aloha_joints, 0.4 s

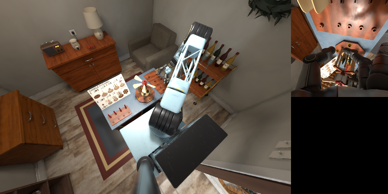R joints 60 64 11 88 29 40 101, 582 -470 211, 30 38 -87, -95 5 -31, 24, tips 0 -25 176, 30 122 159, 0 22 178, -30 119 162. Torso joints 757. Camera -6 165 1150, 40 -28 -87, -57 -82 0
[1.052, 1.123, 0.191, 1.538, 0.499, 0.699, 1.761, 0.15, 0.000, -0.025, 0.176, 0.030, 0.122, 0.159, 0.000, 0.022, 0.178, -0.030, 0.119, 0.162, 0.757]

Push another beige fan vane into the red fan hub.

[0.800, 1.255, 0.075, 1.159, 0.026, 0.800, 2.328, 0.15, 0.000, -0.024, 0.176, 0.030, 0.125, 0.156, 0.000, 0.022, 0.178, -0.030, 0.121, 0.160, 0.757]
